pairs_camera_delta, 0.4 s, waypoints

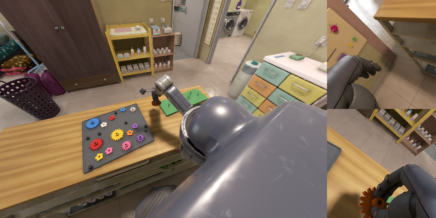R -50 -54 734, 0 67 74, -32 -70 63, 13, tips 15 32 124, 23 60 125, 6 61 125, -10 43 56, -22 41 52. L -494 510 270, 0 67 74, 98 13 -12, 96, tips 15 12 123, 21 -106 124, 4 -106 125, -13 -107 122, -28 -104 102. Base. Head -50 48. Camera 1418, 0 -67 -74

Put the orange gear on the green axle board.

R: position x=+135 y=-47 z=+45 rotation rx=-0.1 ry=+6.9 rz=+7.3 grip=-13 thumb thumb_x=+0 thumb_y=+8 thumb_z=-3 index index_x=+0 index_y=-4 index_z=-1 middle middle_x=+0 middle_y=-5 middle_z=-2 ring ring_x=+0 ring_y=+0 ring_z=+0 little little_x=+0 little_y=+0 little_z=+0 | L: position x=+0 y=+0 z=+0 | base forward=+0 left=+0 turn_left=+0.0
